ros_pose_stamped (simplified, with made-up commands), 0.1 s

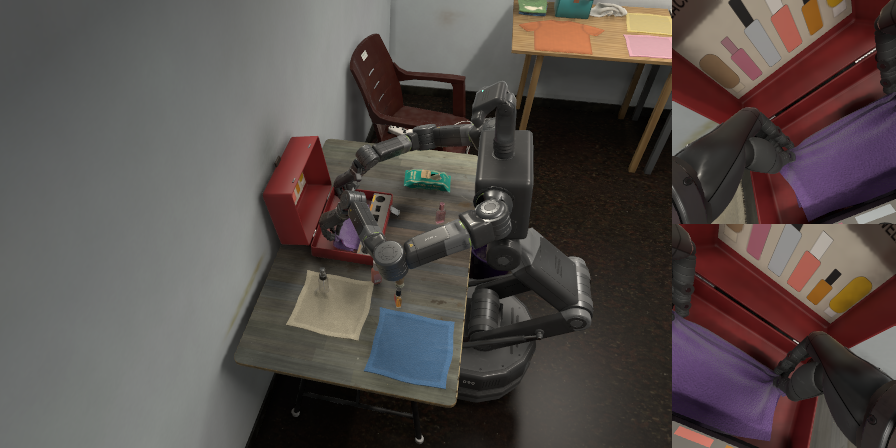R 583 -87 789, -11 9 -99, 99 2 -11, 0, tips 16 35 124, 21 50 125, 7 50 125, -12 47 121, -28 49 109. L 583 93 788, -11 -8 -99, -99 0 11, 0, tips 17 -36 125, 22 -52 126, 2 -48 125, -13 -46 122, -28 -49 109. Base. Camera 177 1463 2257, 20 -68 -71, -97 -24 -4
right_pose: {position: {x: 0.5832, y: -0.0874, z: 0.7886}, orientation: {x: -0.700, y: -0.710, z: 0.010, w: 0.072}}
right_gripper: {position: 0.0000}
right_thumb: {thumb_x: 0.0156, thumb_y: 0.0348, thumb_z: 0.1245}
right_index: {index_x: 0.0215, index_y: 0.0496, index_z: 0.1255}
right_middle: {middle_x: 0.0068, middle_y: 0.0500, middle_z: 0.1251}
right_ring: {ring_x: -0.0125, ring_y: 0.0473, ring_z: 0.1212}
right_little: {little_x: -0.0276, little_y: 0.0486, little_z: 0.1094}
left_pose: {position: {x: 0.5833, y: 0.0934, z: 0.7882}, orientation: {x: 0.707, y: -0.704, z: -0.010, w: 0.069}}
left_gripper: {position: 0.0000}
left_thumb: {thumb_x: 0.0167, thumb_y: -0.0359, thumb_z: 0.1254}
left_index: {index_x: 0.0222, index_y: -0.0519, index_z: 0.1262}
left_middle: {middle_x: 0.0024, middle_y: -0.0484, middle_z: 0.1249}
left_ring: {ring_x: -0.0125, ring_y: -0.0465, ring_z: 0.1218}
left_little: {little_x: -0.0277, little_y: -0.0492, little_z: 0.1092}
base: {forward: 0.0000, left: 0.0000, turn_left: 0.000}

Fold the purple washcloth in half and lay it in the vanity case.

right_pose: {position: {x: 0.5929, y: -0.0874, z: 0.7793}, orientation: {x: -0.701, y: -0.709, z: 0.014, w: 0.074}}
right_thumb: {thumb_x: 0.0216, thumb_y: 0.0789, thumb_z: 0.0995}
right_index: {index_x: 0.0174, index_y: 0.0232, index_z: 0.1109}
right_middle: {middle_x: 0.0048, middle_y: 0.0382, middle_z: 0.1182}
right_ring: {ring_x: -0.0124, ring_y: 0.0476, ring_z: 0.1212}
right_little: {little_x: -0.0275, little_y: 0.0494, little_z: 0.1094}
left_pose: {position: {x: 0.5930, y: 0.0935, z: 0.7796}, orientation: {x: 0.706, y: -0.704, z: -0.015, w: 0.073}}
left_thumb: {thumb_x: 0.0217, thumb_y: -0.0839, thumb_z: 0.0972}
left_index: {index_x: 0.0173, index_y: -0.0232, index_z: 0.1112}
left_middle: {middle_x: 0.0049, middle_y: -0.0374, middle_z: 0.1190}
left_ring: {ring_x: -0.0125, ring_y: -0.0472, ring_z: 0.1217}
left_little: {little_x: -0.0275, little_y: -0.0495, little_z: 0.1091}
